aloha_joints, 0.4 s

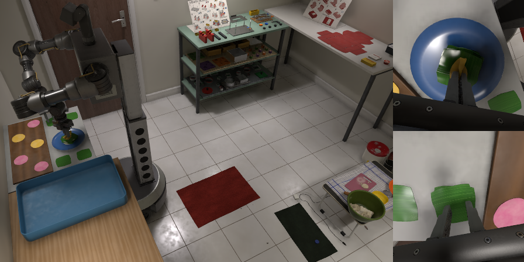R joints 80 26 -122 112 -59 -22 66, 396 -203 27, 0 0 -100, 96 27 0, 28. L joints 80 -5 -121 113 -66 -20 75, 315 29 50, 0 0 -100, -75 66 0, 3. Torso joints 845. Base. Camera 184 1646 1376, -31 -67 -67, -91 42 1
[1.401, -0.080, -2.109, 1.980, -1.149, -0.357, 1.315, 0.03, 1.390, 0.462, -2.125, 1.954, -1.025, -0.378, 1.153, 0.25, 0.845, 0.000, 0.000, 0.000]

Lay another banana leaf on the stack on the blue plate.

[1.355, -0.077, -2.134, 1.925, -1.125, -0.383, 1.261, 0.10, 1.360, 0.459, -2.128, 1.916, -1.004, -0.390, 1.123, 0.25, 0.845, 0.000, 0.000, 0.000]
